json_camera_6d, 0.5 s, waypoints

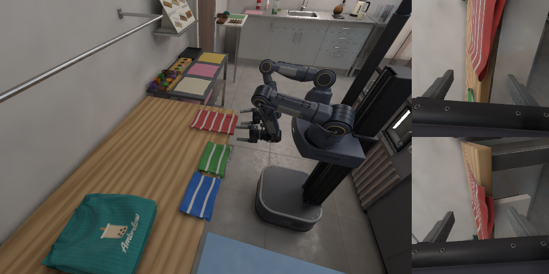R 253 -136 1321, -98 9 15, 17 74 65, 90. L 205 -24 1203, -94 -7 33, 17 75 64, 90. Base. Camera 1650, 0 -72 -69
{"right": {"position": [0.253, -0.136, 1.321], "rotation": [0.053, -0.661, 0.748, 0.170, 0.744, 0.646], "gripper": 0.090}, "left": {"position": [0.205, -0.024, 1.203], "rotation": [0.286, -0.661, 0.694, 0.170, 0.747, 0.642], "gripper": 0.090}, "base": [0.000, 0.000, 0.000]}

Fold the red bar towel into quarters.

{"right": {"position": [0.223, -0.136, 1.327], "rotation": [0.051, -0.663, 0.747, 0.151, 0.745, 0.650], "gripper": 0.090}, "left": {"position": [0.177, -0.030, 1.214], "rotation": [0.285, -0.665, 0.690, 0.154, 0.742, 0.652], "gripper": 0.090}, "base": [0.000, 0.000, 0.000]}
